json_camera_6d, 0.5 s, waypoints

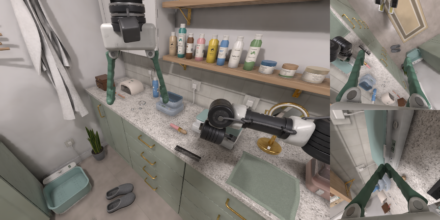R 235 86 724, 26 2 97, -21 98 3, 0. L -69 -31 347, 0 83 55, -100 3 -4, 124. Camera 603, 0 -83 -55
{"right": {"position": [0.235, 0.086, 0.724], "rotation": [0.943, 0.209, -0.259, -0.207, 0.978, 0.032], "gripper": 0.000}, "left": {"position": [-0.069, -0.031, 0.347], "rotation": [0.053, 0.552, -0.832, -0.999, 0.028, -0.045], "gripper": 0.124}}

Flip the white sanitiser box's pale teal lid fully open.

{"right": {"position": [0.228, 0.086, 0.734], "rotation": [0.937, 0.193, -0.291, -0.190, 0.981, 0.039], "gripper": 0.000}, "left": {"position": [-0.069, -0.031, 0.347], "rotation": [0.053, 0.552, -0.832, -0.999, 0.029, -0.044], "gripper": 0.124}}
